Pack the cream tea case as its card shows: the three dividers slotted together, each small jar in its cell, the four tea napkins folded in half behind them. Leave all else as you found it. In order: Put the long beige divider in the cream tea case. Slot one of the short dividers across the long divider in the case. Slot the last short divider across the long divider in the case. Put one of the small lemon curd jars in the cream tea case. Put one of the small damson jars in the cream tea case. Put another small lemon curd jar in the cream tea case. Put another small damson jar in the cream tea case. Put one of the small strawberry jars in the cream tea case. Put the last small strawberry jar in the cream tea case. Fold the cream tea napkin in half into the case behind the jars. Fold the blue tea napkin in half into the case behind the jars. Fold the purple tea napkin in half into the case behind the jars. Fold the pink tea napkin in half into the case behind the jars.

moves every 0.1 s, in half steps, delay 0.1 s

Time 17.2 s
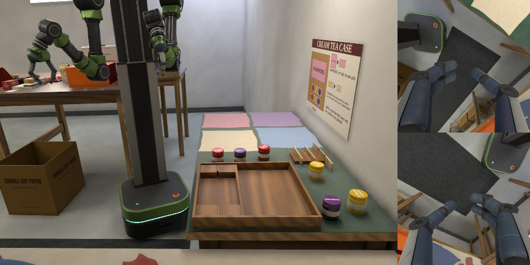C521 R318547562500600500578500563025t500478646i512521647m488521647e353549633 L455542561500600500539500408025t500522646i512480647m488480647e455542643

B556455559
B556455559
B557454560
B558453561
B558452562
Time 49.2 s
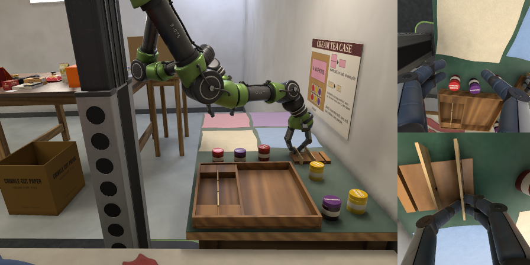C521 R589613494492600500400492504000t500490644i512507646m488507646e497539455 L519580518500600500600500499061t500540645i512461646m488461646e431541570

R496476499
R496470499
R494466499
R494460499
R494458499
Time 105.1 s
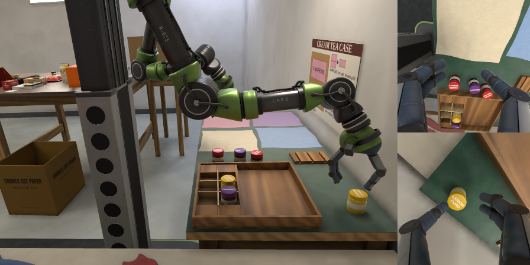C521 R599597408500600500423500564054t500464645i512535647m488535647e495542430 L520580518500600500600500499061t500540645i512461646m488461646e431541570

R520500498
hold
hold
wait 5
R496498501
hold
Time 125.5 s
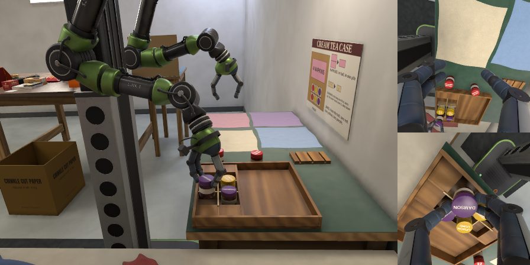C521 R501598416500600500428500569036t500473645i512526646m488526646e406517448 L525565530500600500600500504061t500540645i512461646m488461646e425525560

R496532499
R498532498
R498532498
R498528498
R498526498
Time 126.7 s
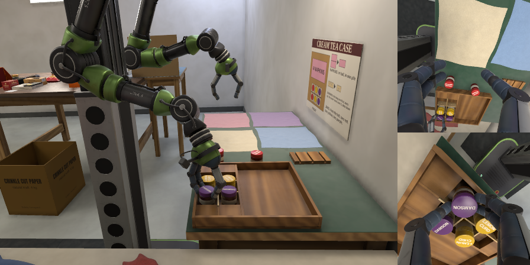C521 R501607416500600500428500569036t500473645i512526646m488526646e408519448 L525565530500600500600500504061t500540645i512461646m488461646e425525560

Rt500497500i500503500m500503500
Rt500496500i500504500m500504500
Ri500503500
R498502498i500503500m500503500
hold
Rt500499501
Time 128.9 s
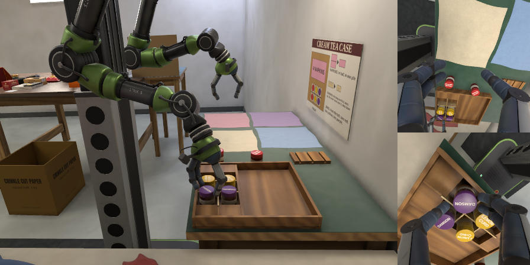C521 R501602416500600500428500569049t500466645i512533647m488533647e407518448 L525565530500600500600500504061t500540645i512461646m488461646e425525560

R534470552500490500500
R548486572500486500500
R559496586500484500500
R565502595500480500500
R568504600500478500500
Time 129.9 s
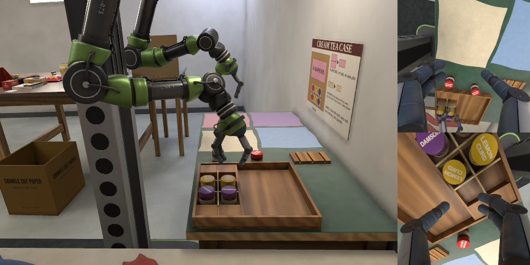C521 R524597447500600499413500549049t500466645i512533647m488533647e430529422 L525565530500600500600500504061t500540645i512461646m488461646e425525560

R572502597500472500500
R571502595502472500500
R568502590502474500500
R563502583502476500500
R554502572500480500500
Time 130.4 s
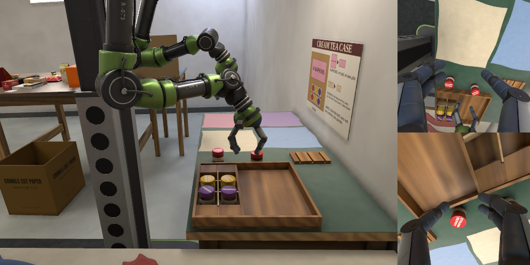C521 R538597464500600500406500534049t500466645i512533647m488533647e445533426 L525565530500600500600500504061t500540645i512461646m488461646e425525560

R543502560500484500500
R532502544502488500500
R521502532502490500500
R512502518
hold
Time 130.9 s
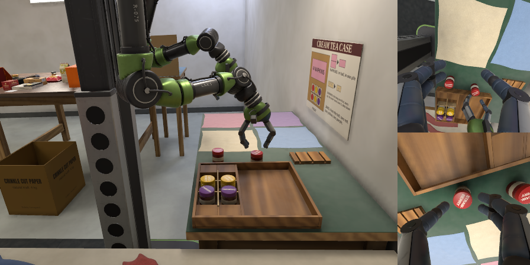C521 R547597476500600500403500523049t500466645i512533647m488533647e455534433 L525565531500600500600500504061t500540645i512461646m488461646e425525560

hold
hold
hold
R498508500
R498518500
R498528500
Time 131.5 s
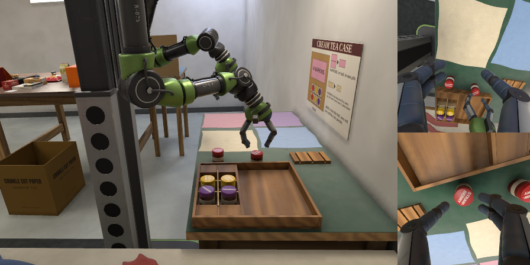C521 R548598477500600500402500522049t500466645i512533647m488533647e456534433 L525565530500600500600500504061t500540645i512461646m488461646e425525560

R498536498
R498540498
R498540498
R498536498
R498530500
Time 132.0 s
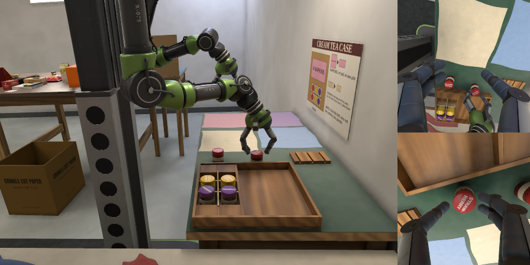C521 R548605477500600500402500522049t500466645i512533647m488533647e457535434 L525565530500600500600500504061t500540645i512461646m488461646e425525560

R498520500
hold
hold
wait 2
Rt500505500i500495500m500495500
hold
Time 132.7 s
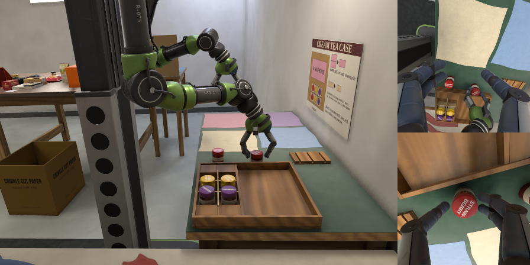C521 R548608477500600500402500522049t500466645i512533647m488533647e458535434 L525565530500600500600500504061t500540645i512461646m488461646e425525560

Ri500495500m500495500
Rt500505500i500494500m500495500
Ri500494500m500495500
Rt500500501i500499500m500499500
Rt500504499i500496499m500496499
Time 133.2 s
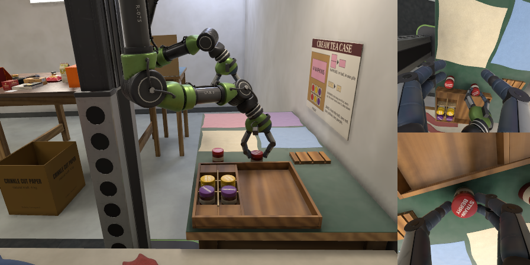C521 R548608477500600500402500522039t500471646i512526647m488527647e458535434 L525565530500600500600500504061t500540645i512461646m488461646e425525560

Rt500510497i500493498m500492498
Rt500514496i500490497m500489497
hold
Ri500489497m500488497
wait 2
Rm500489497
R496500499
R496492499
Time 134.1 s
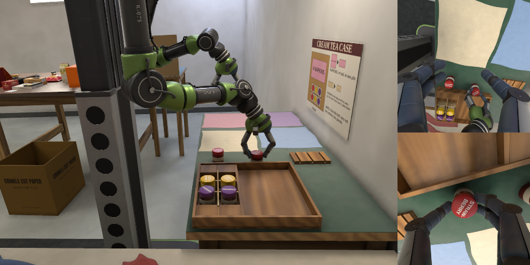C521 R548608477500600500402500522036t500473645i512526647m488527647e458535434 L525565530500600500600500504061t500540645i512461646m488461646e425525560

R496480499
R498464500
R496450499
R491442494
R480440484500502500500
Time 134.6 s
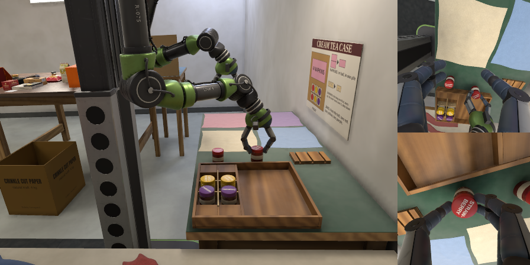C521 R548602477500600500402500522036t500473645i512526647m488527647e457534434 L525565530500600500600500504061t500540645i512461646m488461646e425525560

R464454465500506500500
R446472446500510500500
R428488429500512500500
R419496419498514500500
R415500416498514500500
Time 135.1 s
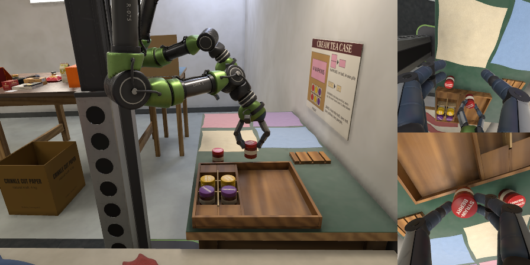C521 R539595468500600500404500527036t500473645i512526647m488526647e448534428 L525565530500600500600500504061t500540645i512461646m488461646e425525560

R415502416500514500500
R418502421500512500500
R425502428500512500500
R436502440498510500500
R448506450498508500500
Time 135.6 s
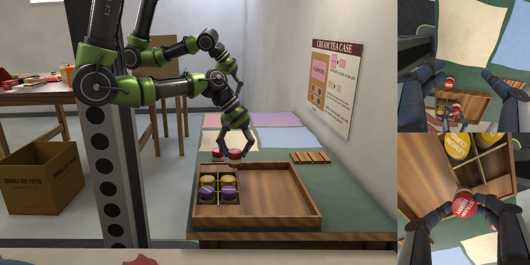C521 R523595451500600500407500536036t500473645i512526647m488526647e427527419 L525565530500600500600500504061t500540645i512461646m488461646e425525560

R462514467500506500500
R475524481500504500500
R488530492
R493532497
R498532500
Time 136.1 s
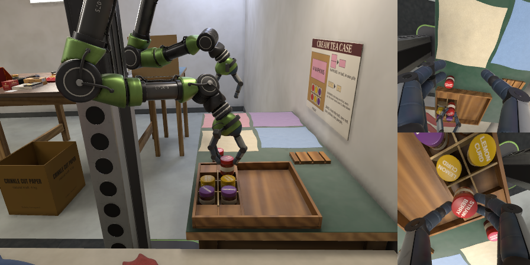C521 R518599446500600500408500538036t500473645i512526647m488526647e422525419 L525565530500600500600500504061t500540645i512461646m488461646e425525560

R496532501
R496530501
R496530501
R496528501
R496528501
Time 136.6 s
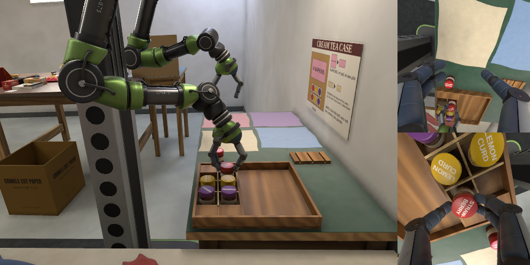C521 R518604446500600500408500538036t500473645i512526647m488526647e423526419 L525565530500600500600500504061t500540645i512461646m488461646e425525560

hold
hold
R498504502
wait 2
Rt500510497i500492498m500492498
Rt500503499i500497499m500497499
Rt500499500i500501500m500501500
Rt500498500i500502500m500502500
Rt500497500i500503500m500503500
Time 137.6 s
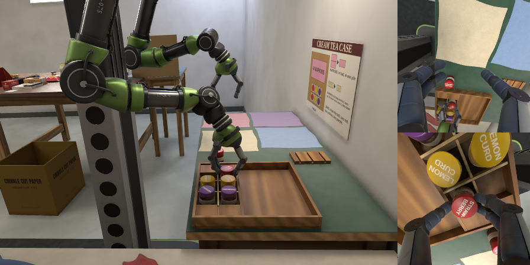C521 R518607446500600500408500538038t500472645i512527647m488528647e424526419 L525565530500600500600500504061t500540645i512461646m488461646e425525560

Rt500496500i500504500m500504500
Rt500494500i500506500m500505500
Rt500496500
R496502501i500503500m500502500
hold
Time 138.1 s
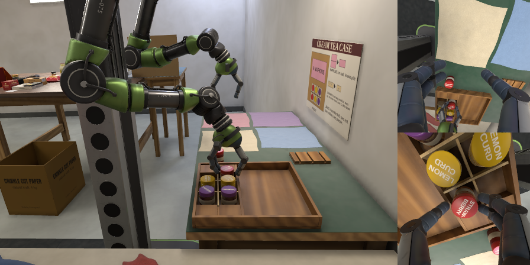C521 R518607446500600500408500538050t500466645i512533647m488533647e424526419 L525565530500600500600500504061t500540645i512461646m488461646e425525560

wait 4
R497502503
hold
hold
hold
R498492502t500499501i500501500m500501500
R497480503
R497464503
R495452505m500501500
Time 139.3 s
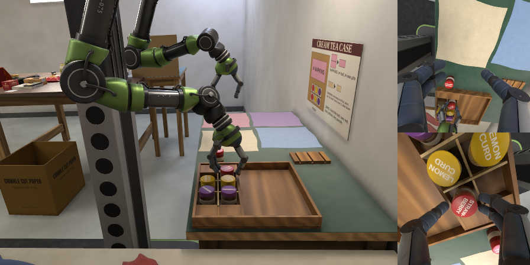C521 R518606446500600500408500538052t500465646i512534647m488534647e424526419 L525565530500600500600500504061t500540645i512461646m488461646e425525560

R494450522500494500500
R491456543500490500500
R487472572500482500500
R483488596500476500500
R480500610500472500500
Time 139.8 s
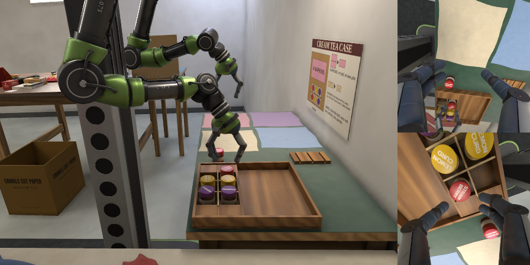C521 R517597452500600500406500534052t500465646i512534647m488534647e425526415 L525565530500600500600500504061t500540645i512461646m488461646e425525560

R480504617500470500500
R480506617500472502500
R480506610500472502500
R481506596500476502500
R484504579502480502500
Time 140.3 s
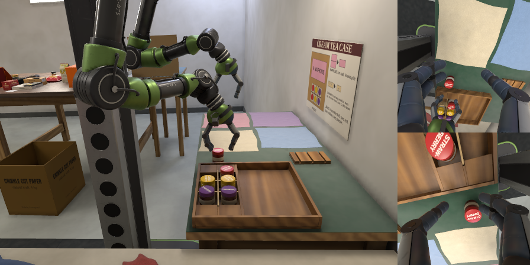C521 R514597474500600499401500515052t500465646i512534647m488534647e439529411 L525565530500600500600500504061t500540645i512461646m488461646e425525560

R488504560502486500500
R491502543502490500500
R493502524
R494502511
hold
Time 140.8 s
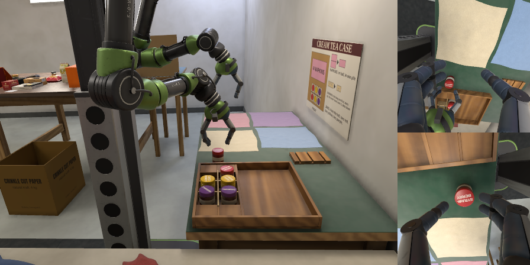C521 R513597486500600500400500505052t500465646i512534647m488534647e446531414 L525565530500600500600500504061t500540645i512461646m488461646e425525560

hold
hold
R498510500
R498518500
R498530500
R496536501
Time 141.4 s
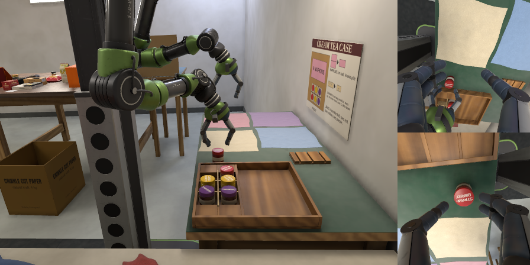C521 R513599486500600500400500505052t500465646i512534647m488534647e446531415 L525565530500600500600500504061t500540645i512461646m488461646e425525560

R496540501
R496540501
R498536500
R498532498
hold
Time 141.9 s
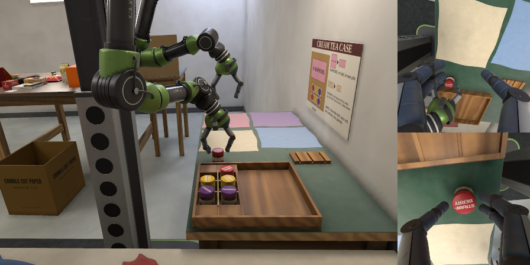C521 R513606486500600500400500505052t500465646i512534647m488534647e447532416 L525565530500600500600500504061t500540645i512461646m488461646e425525560

R496512499
hold
hold
hold
Rt500506500i500495500m500495500
hold
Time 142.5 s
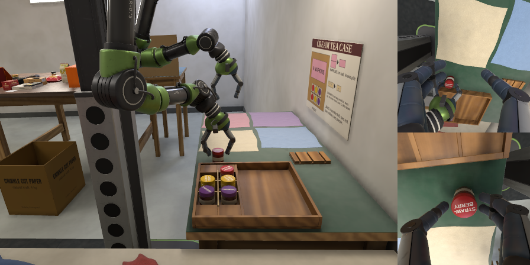C521 R513608486500600500400500505052t500465646i512534647m488534647e447532416 L525565530500600500600500504061t500540645i512461646m488461646e425525560

Rt500506500i500495500m500495500
Rt500506500i500495500m500495500
Rt500506500i500495500m500495500
Rt500501500i500495500m500495500
Rt500503499i500498500m500499500
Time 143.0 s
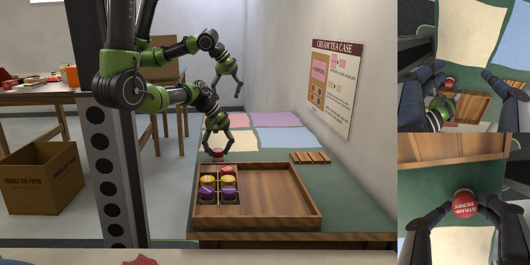C521 R513608486500600500400500505038t500472646i512527647m488527647e447532416 L525565530500600500600500504061t500540645i512461646m488461646e425525560

Rt500509497i500495499m500495499
Rt500514496i500492498m500492498
Rt500515495i500490497m500490497
Rt500514496i500489497m500489497
hold
hold
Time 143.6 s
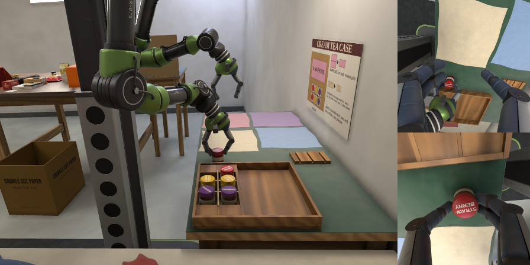C521 R513608486500600500400500505036t500474645i512527647m488527647e447532416 L525565530500600500600500504061t500540645i512461646m488461646e425525560

R496492501
R496480501
R496464501
R496450499
R494442491500504500500
R492442479500510500500
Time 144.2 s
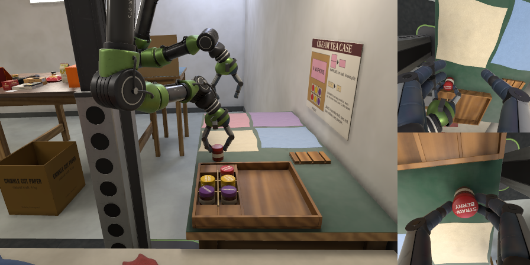C521 R513603486500600500400500505036t500474645i512527647m488527647e446532415 L525565530500600500600500504061t500540645i512461646m488461646e425525560

R487454460500520500500
R482472445498530500500
R477488429498538500500
R475496421500544500500
R474500416500546500500
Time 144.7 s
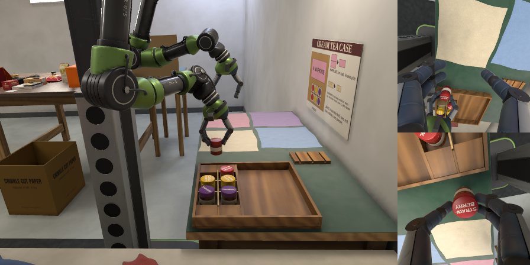C521 R511595478500600500402500519036t500474645i512527647m488527647e442530410 L525565530500600500600500504061t500540645i512461646m488461646e425525560

R474502414500546500500
R474502414498546500500
R474502416498546500500
R475500421498544500500
R476502427498540500500
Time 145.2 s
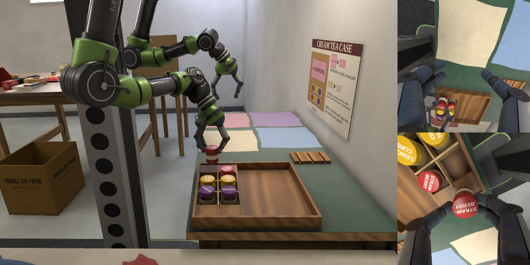C521 R506595461500600500413500549036t500474645i512527647m488527647e433526404 L525565530500600500600500504061t500540645i512461646m488461646e425525560

R479502439500534500500
R481506451500526500500
R487514466500518500500
R490524480498512498500
R494530491
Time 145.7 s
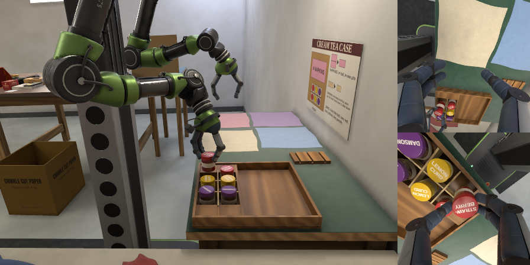C521 R503595449500600501426499567036t500474645i512527647m488527647e424522404 L525565530500600500600500504061t500540645i512461646m488461646e425525560

R495532497
R496530501
R497532503500500500500
R497532503
R497532503
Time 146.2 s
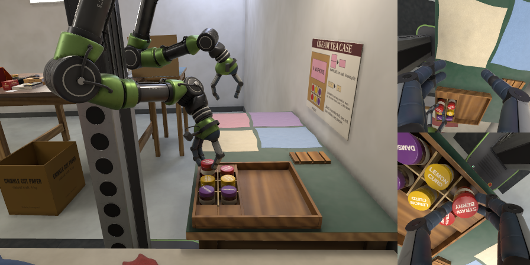C521 R503602447500600499428500569036t500474645i512527647m488527647e425523405 L525565530500600500600500504061t500540645i512461646m488461646e425525560

R497530503
R496526501
R497518503
hold
hold
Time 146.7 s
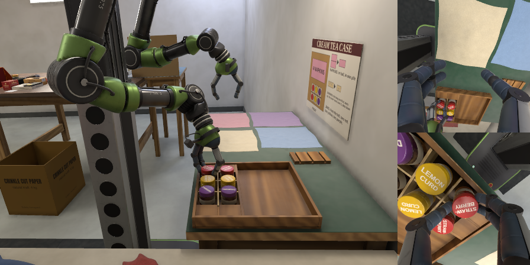C521 R503607447500600500428500569036t500474645i512527647m488527647e426523406 L525565530500600500600500504061t500540645i512461646m488461646e425525560

hold
Rt500509498i500491498m500491498
Rt500503499i500497499m500497499
Rt500499500i500501500m500501500
Rt500498500i500503500m500503500
Rt500498500i500504500m500504500
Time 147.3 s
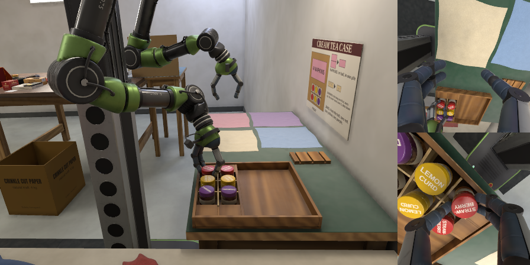C521 R503607447500600500428500569038t500472645i512527646m488527646e426523406 L525565530500600500600500504061t500540645i512461646m488461646e425525560

Rt500497500i500505500m500505500
Rt500494500i500505500
R496502501t500495500i500503500
hold
hold
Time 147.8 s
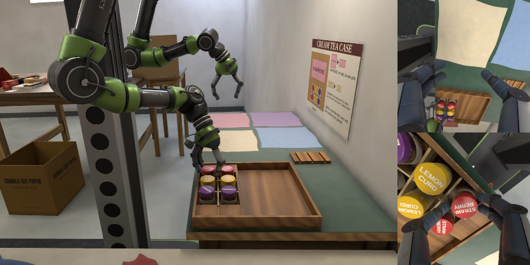C521 R503607447500600500428500569049t500467645i512533647m488533646e426524406 L525565530500600500600500504061t500540645i512461646m488461646e425525560

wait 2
R497492503 L500502498t500495500i500505500m500505500
R495482503 L503502495
R497466503 L509502492t500495500i500505500
R497452503 L512504487t500495500i500505500m500505500
R506442507500496500500 L517504484t500498500i500501500m500501500
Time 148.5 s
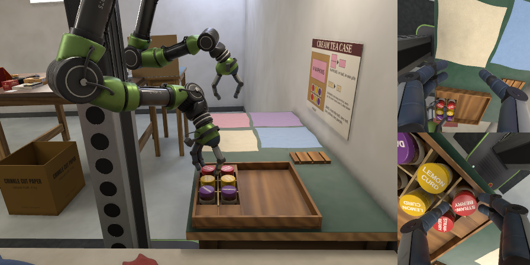C521 R503604447500600500428500569050t500466645i512533647m488533646e425523405 L526565530500600500600500504053t500535645i512465646m488465646e426526560

R517438515500490500500 L521504483t500495499i500504500m500504500
R538440527500480500500 L526504480t500498500i500501500m500501500
R559442537500472500500 L530506479t500495499i500504499m500504499
R573444546500466500500 L535506474t500499500i500501500m500501500
R582444550500462500500 L537506474t500501500
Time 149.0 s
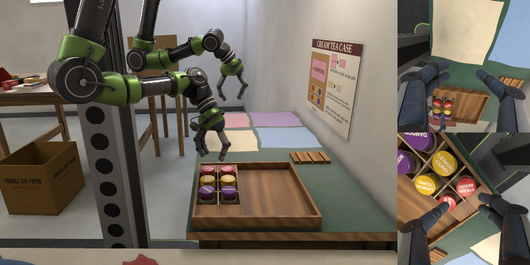C521 R508593450500600500422500562050t500466645i512533647m488533646e426524408 L531566526500600500600500504044t500530645i512469646m488469646e432529558

R586442551500460500500 L539506471
R589442553500460500500 L539506471t500502501
R589440553500460498500 L537506472500502500500
R587442553500460498500 L535506474
R582444548500462498500 L532504477
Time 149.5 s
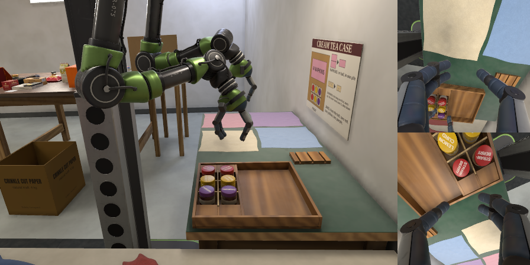C521 R525581460499600500408500539050t500466645i512533647m488533646e436530419 L539567521500600500600500504045t500532646i512470646m488469646e442532555

R575450545500464500500 L526504478
R563458538500470500500 L521504481
R552464532502474500500 L517504484
R538472525502480500500 L512504489
R526480519502486498500 L509502492
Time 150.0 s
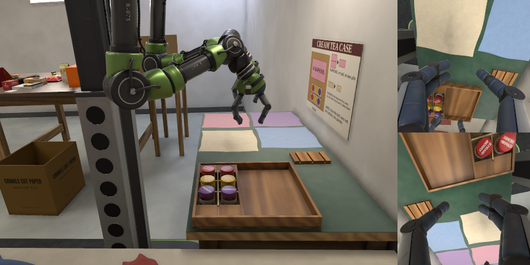C521 R541571469500600499401500517050t500466645i512533647m488533646e448534428 L545568517500600500600500503045t500532646i512470646m488469646e449533552

R515490511
hold
R500500502500498500500
hold
hold
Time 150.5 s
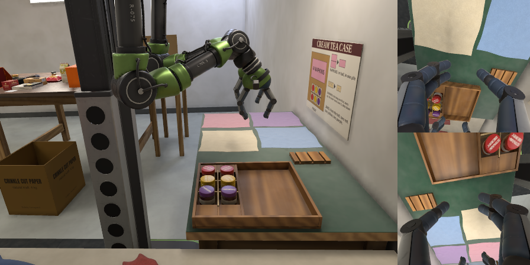C521 R544568471500600500401500511050t500466645i512533647m488533646e452534431 L546568516500600500600500503045t500532646i512470646m488469646e450533552

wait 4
L496502501
hold
hold
B499503500
B495512500
B489526499
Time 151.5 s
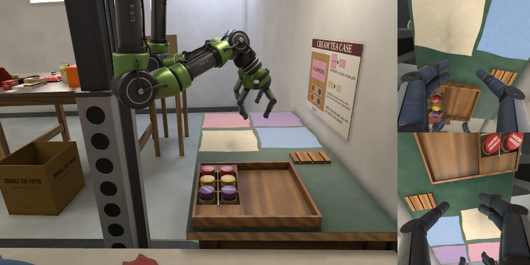C521 R544569472500600500401500510050t500466645i512533647m488533646e452534431 L546568517500600500600500503045t500532646i512470646m488469646e450533552

B484538498
B480548498
B477555498
B476558498
B476556498
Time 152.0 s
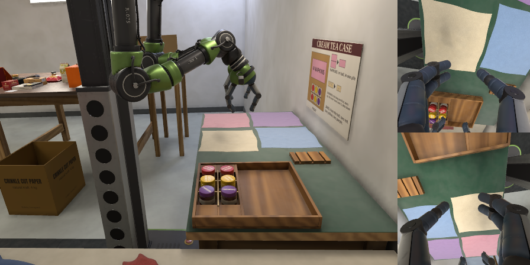C521 R535568496500600500401500511050t500466645i512533647m488533646e444534452 L537568541500600500600500503045t500532646i512470646m488469646e442533573

B477551498
L509506492 B478542498
B484531499
B492519500
hold
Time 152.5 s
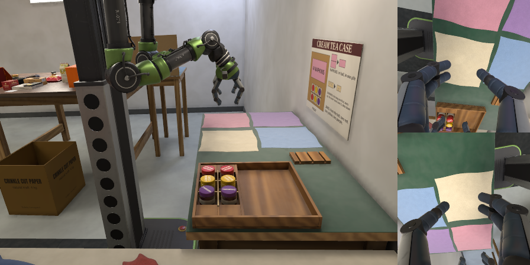C521 R525568519500600499401500511050t500466645i512533647m488533646e435534478 L527567563500600499600500502045t500532646i512470646m488469646e435534597

hold
hold
L498502498
hold
hold
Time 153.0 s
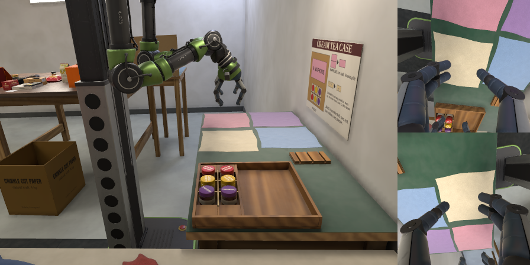C521 R527569518500600500401500512050t500466645i512533647m488533646e435534480 L529568562500600500600500502045t500532646i512470646m488469646e435534598

hold
hold
hold
hold
hold
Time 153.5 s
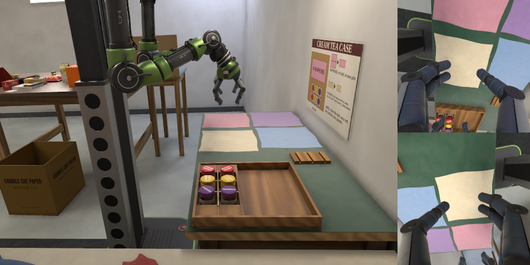C521 R526568519500600500401500511050t500466645i512533647m488533646e435534481 L529567563500600500600500502045t500532646i512470646m488469646e435534598

hold
hold
hold
hold
hold
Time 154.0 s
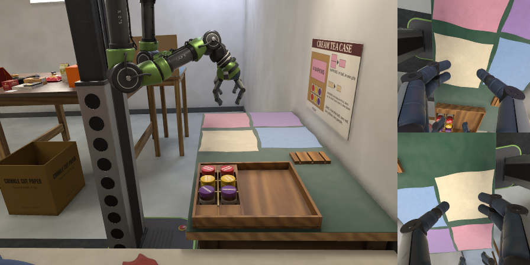C521 R526568519500600500401500511050t500466645i512533647m488533646e435534480 L528568563500600500600500502045t500532646i512470646m488469646e435534599

hold
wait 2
R498506500 L498506500
R498518500e502518502 L498518500e502518500
R498536500e502536502 L498536500e502536500
R498554498e500552500 L498554500e500552500
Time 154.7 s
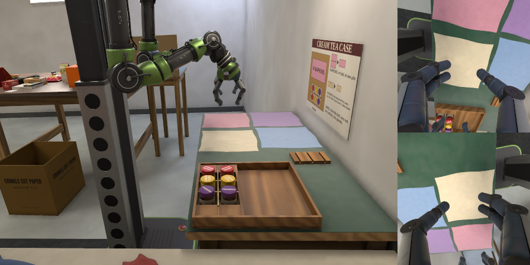C521 R526569519500600500401500511050t500466645i512533647m488533646e435535480 L529568563500600500600500502045t500532646i512470646m488469646e435534598

R498568500e498556500 L498568500e498556500
R498570500e498556498 L498570500e498556500
R498566500e500556500 L498564498e500556500
R498558500e500556500 L498558498e502556500
R498556498e500556500 L498556498e502556500
